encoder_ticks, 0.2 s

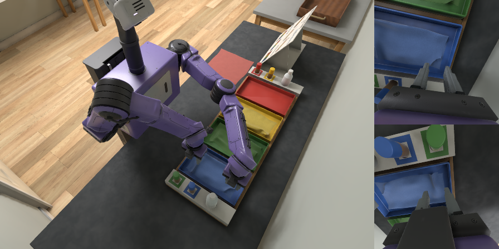R joints 152 2 33 125 -18 -41 154, 369 -78 905, 0 0 -100, -100 1 0, 39. L joints 82 -9 103 48 35 117 106, 564 -85 903, 1 0 -100, 100 -1 1, 38. Torso joints 710. Base. Camera 600 -436 1800, -33 45 -83, 83 56 -3
3781,2070,2420,3470,1843,1578,3804,39,2976,1948,3220,2597,2445,3375,3250,38,710,0,0,2048

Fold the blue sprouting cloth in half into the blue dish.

3787,2073,2425,3467,1853,1566,3805,39,2981,1953,3222,2600,2450,3381,3245,41,710,0,0,2048
